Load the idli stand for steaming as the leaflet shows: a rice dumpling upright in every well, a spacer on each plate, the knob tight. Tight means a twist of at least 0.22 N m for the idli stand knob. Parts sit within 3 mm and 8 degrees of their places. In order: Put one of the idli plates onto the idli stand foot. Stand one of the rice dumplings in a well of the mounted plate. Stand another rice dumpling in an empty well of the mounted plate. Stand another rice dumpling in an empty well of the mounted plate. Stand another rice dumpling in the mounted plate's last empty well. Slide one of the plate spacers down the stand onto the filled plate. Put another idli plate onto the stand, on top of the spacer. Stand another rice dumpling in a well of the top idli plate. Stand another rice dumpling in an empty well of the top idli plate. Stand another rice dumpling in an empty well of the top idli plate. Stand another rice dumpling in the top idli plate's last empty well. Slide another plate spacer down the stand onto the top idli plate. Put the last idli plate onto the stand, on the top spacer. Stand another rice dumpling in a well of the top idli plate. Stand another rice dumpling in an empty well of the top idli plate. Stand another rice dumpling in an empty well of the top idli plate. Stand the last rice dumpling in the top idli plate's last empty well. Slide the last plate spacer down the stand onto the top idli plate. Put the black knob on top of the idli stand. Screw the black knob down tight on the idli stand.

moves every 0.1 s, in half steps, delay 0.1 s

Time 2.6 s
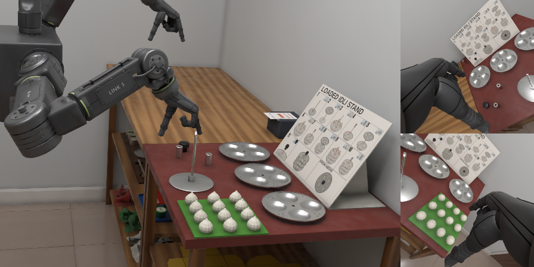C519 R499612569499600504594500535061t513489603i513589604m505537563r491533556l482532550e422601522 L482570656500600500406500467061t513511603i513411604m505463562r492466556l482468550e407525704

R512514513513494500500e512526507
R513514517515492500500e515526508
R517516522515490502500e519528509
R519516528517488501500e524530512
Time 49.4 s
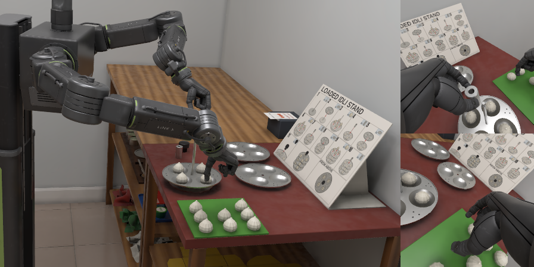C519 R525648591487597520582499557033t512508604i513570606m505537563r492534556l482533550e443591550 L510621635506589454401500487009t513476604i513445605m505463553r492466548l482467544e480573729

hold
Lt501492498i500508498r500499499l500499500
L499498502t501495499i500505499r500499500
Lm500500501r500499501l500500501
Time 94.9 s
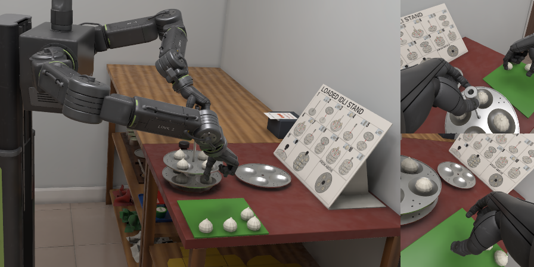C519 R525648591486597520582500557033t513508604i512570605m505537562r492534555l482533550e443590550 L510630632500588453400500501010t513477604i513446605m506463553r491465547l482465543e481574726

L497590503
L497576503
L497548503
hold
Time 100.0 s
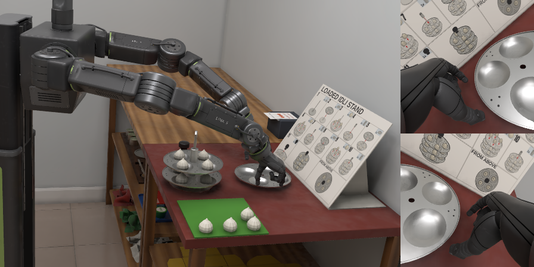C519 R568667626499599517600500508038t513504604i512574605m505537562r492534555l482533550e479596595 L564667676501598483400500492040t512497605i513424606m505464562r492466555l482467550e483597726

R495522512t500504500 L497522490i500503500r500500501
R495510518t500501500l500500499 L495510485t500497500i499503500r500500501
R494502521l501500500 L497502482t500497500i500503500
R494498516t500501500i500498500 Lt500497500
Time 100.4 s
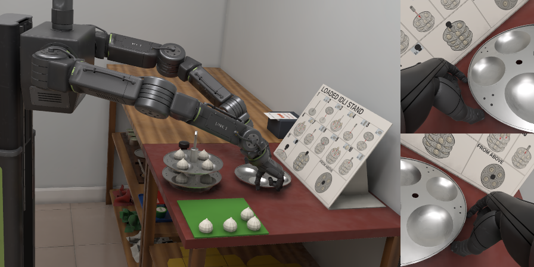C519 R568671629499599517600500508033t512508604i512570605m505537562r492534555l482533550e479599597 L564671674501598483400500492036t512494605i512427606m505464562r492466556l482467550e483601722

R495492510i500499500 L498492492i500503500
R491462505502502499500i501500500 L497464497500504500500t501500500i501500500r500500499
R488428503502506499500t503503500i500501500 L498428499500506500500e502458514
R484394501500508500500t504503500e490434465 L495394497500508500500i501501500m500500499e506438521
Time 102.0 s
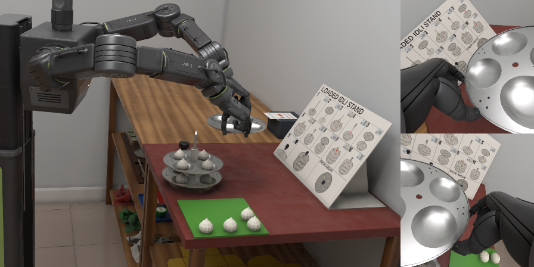C519 R532626618503599517600499492032t512509605i512570605m505537562r492534555l483533550e452568562 L536626661499599483400501508033t511491604i511427605m505464561r492466554l483467549e477567737

R366494462501510502500e409536425 L377496457501512502500
R373494464501510502500e410534435 L383496457498510501500
R385496469501508502500e416532448 L395496462498510501500
R419498480 L426498474
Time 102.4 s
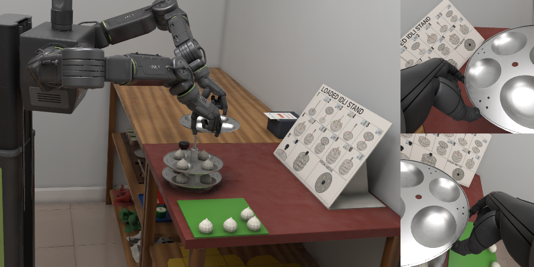C519 R511625611504598517599499486032t512509605i512570605m505537562r492534555l483533550e437574550 L517626654499599483401501513033t511491604i511427605m505464561r492466554l483467549e475562736

Rt508504499 L458498485
R485498500499502502500 L484498494501502502500
hold
Rt508503500 L496498499
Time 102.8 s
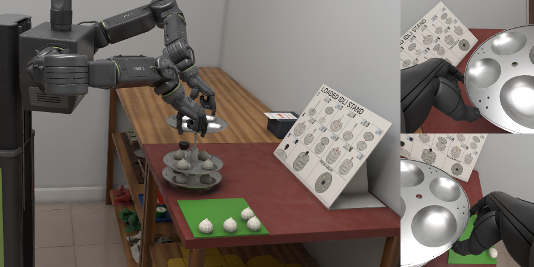C519 R506626610503598517599499485031t514510604i512570605m505537562r492534555l483533550e433576548 L513626653498599483401500515033t512491605i511427605m505464561r492466554l483467549e475561736

hold
R495504504 L494502500
R494514502t504502500 L493514498
R496524501t504502501 L495524497
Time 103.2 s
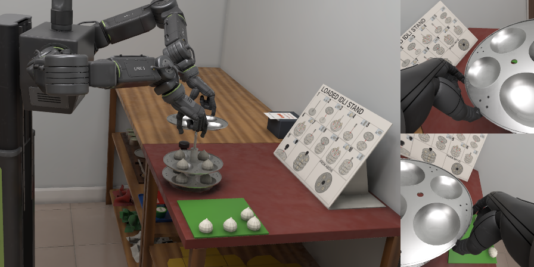C519 R506626610503598517599499485031t515510604i512570605m505537562r492534555l483533550e432576548 L512626653498599484401500515033t512491605i511427605m505464561r492466554l483467549e475561735

R498530501 L495530497
R499526502t503502501 L496526499
hold
Rt503502500
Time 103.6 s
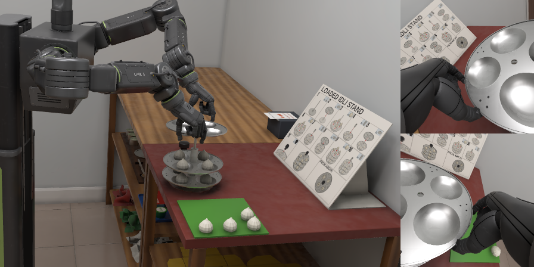C519 R506631610503598517599500485031t514509605i512570605m505537562r492534555l483533550e433578547 L512631652497599484401500515033t512491605i511427605m505464561r492466554l483467549e477564735

Rt503502500
Rt503502500
hold
Rt502501500 Lt501500500
R499500502500502500500 L498500501
R497502505 L498502501500504500500
R497504505 L498504501
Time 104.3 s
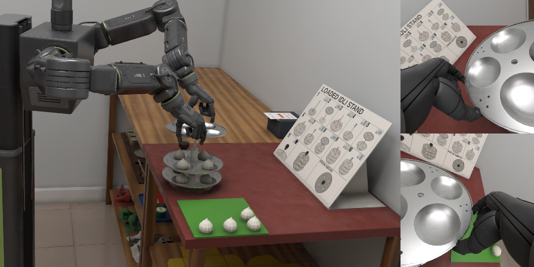C519 R506631610503598517599500485031t513509605i512570605m505537562r492534555l483533550e433578547 L512631652497599484401500515033t512491605i511427605m505464561r492466554l483467549e477564735

R497504505500502500500 L496504501
L496504501
R497502503t503501499
hold
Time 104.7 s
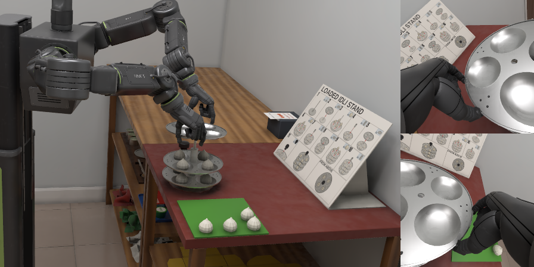C519 R506632610503598517599500484031t513509605i512570605m505537562r492534555l483533550e433578547 L513632652497599484401500516033t512491605i511427605m505464561r492466554l483467549e477565735

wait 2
R499498504
Ri501500500 L499498502
R500502506t503501501 L499502502
R499506504 L497506503
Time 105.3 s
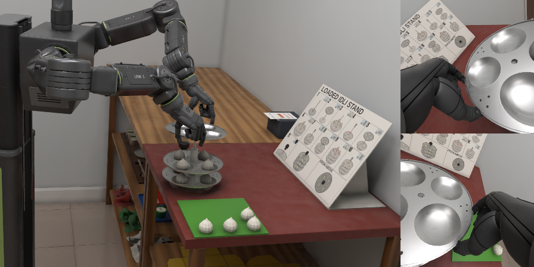C519 R505632610503598517599500484031t513510604i512569605m505537562r492534555l483533550e433578547 L513632653497599484401500516033t512491605i511427605m505464561r492466554l483467549e477565735

R499512504t502500501 L496512501
R497520503 L496520501
R497536503 L496538501
R497554503i500501500e515532500 L496554501e512530490
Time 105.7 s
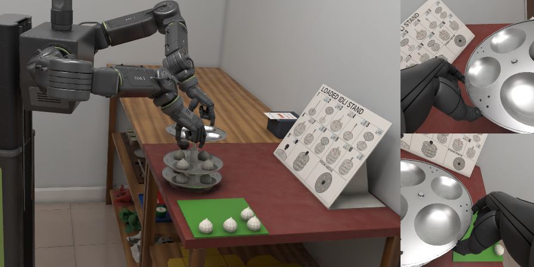C519 R506635610503598517599500484031t513509605i513569605m505537562r492534555l483533550e434579548 L513635653497599484401500516033t512491605i511427605m505464561r492466554l483467549e478567735

R499562502e515536502 L496562501e514534490
R499560502 L496558499e512534490
R499540502 L496542499e508526493
Le505514494
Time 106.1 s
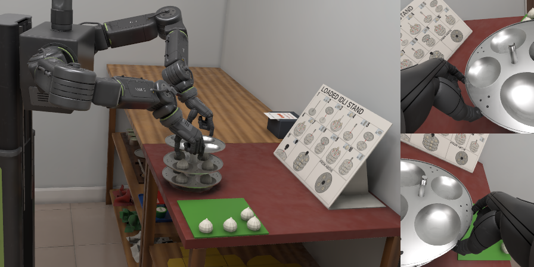C519 R506645610503598517599500484031t513509605i513569605m505537562r492534555l483533550e436584547 L513645653497599484401500516033t513491605i511427605m505464561r492466554l483467549e480572733

hold
R497500503i500501500
hold
hold
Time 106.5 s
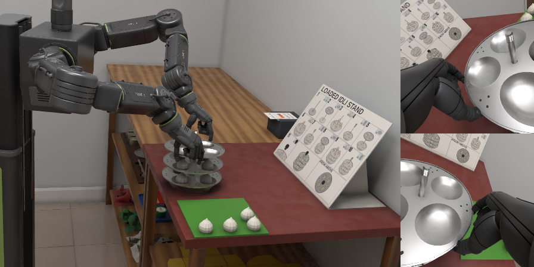C519 R505647610503598517599500484031t512509605i513570605m505537562r492534555l483533550e436585547 L513647653497599484401500516033t513491605i511427605m505464561r492466554l483467549e480573733

R498498494t503496500i500505500 L498498509
R496496487i500506501 L499498517t500501500i502501500l500500501
R494492481t503495500i500506500 L500492523t500503500i501500500m500500501r500500501
R496486478t500498500i500501500 L503486530
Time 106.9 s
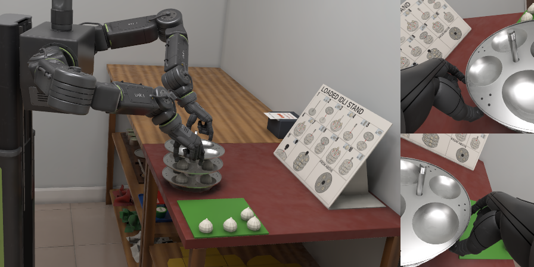C519 R505646608503598517599500484038t515505605i513575606m505537562r492534555l483533550e434585547 L513646655497599484401500516033t513492605i513428605m505464561r492466555l482467549e479573735

R512474476498492499500t498500500i500498500 L506476542i500499500l500500501
R531466472494482500500i500498500 L509472560
R560472462491470498500t498501500 L515478585e474484576
R584488452489462499500 L520488609498500501500e466490591
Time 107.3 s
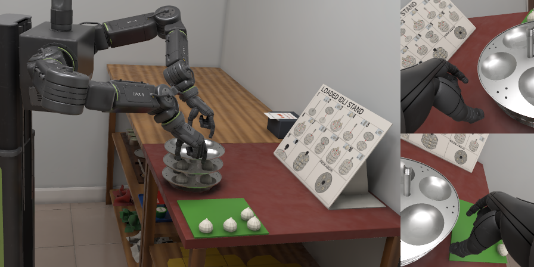C519 R510642603502599515600499492037t513505605i513574606m505537562r492534555l483533550e432584546 L514643663497599484401500516035t513494605i513428605m505464562r492466555l482467550e477571743

R598506444489456497500 L524500624496498501500e460502604
R603520440489456497500 L523508629492494500500e454510605
R600530437490456495500 L524512631492492500500e449520605
R598540436490456495500 L522516631490490501500e445522597
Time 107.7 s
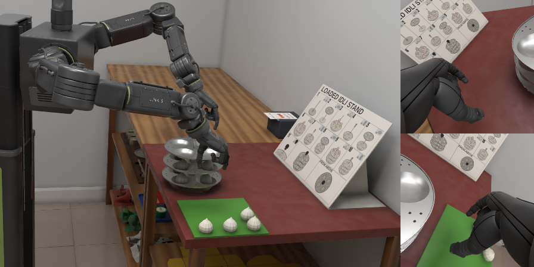C519 R524644595499599510599500514037t513505605i513574606m505537562r492534555l483533550e437583548 L518643681497598481401500515035t513494605i513428605m505464562r492466555l482467550e472571756

R593548435488454495500 L522516631e442534594
R590556436488456495500 L523516627494494502500e440538586
R583560442488458495500 L520520619e444536573
R569560451490462495500 L516520606e450534558
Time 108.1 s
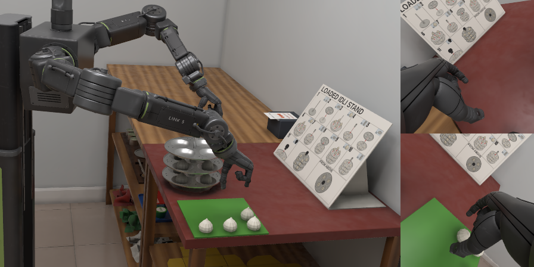C519 R540652584499600504592500539037t513505605i513574606m505537562r492534555l483533550e448586554 L522646702498597476401500511035t513494605i513428605m505464562r492466555l482467550e462575773

R545544468494474495500 L509514572e470526534
hold
hold
hold
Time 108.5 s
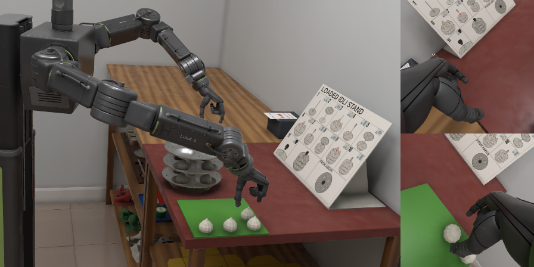C519 R548659579500600501585500552037t513505605i513574606m505537562r492534555l483533550e457595561 L524648713497597476401500510035t513494605i513428605m505464562r492466555l482467550e455580781

hold
hold
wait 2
R498498501
hold
